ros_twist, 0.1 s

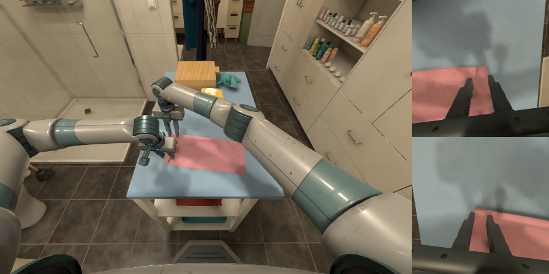R 655 164 34, -3 0 -100, -11 -99 0, 27. L 524 174 37, 26 -3 -96, 10 100 0, 34. Base. Head 0 50. Camera 133 3 639, 64 0 -77, 0 -100 0

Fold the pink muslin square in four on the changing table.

right_twist: {linear: {x: -0.005, y: -0.007, z: -0.037}, angular: {x: 0.00, y: 0.00, z: 0.00}}
right_gripper: {position: 0.027}
left_twist: {linear: {x: -0.001, y: -0.007, z: -0.039}, angular: {x: 0.00, y: 0.00, z: 0.00}}
left_gripper: {position: 0.034}
cmd_vel: {linear: {x: 0.000, y: 0.000}, angular: {z: 0.00}}
head: {pan: 0.00, tilt: 0.00}
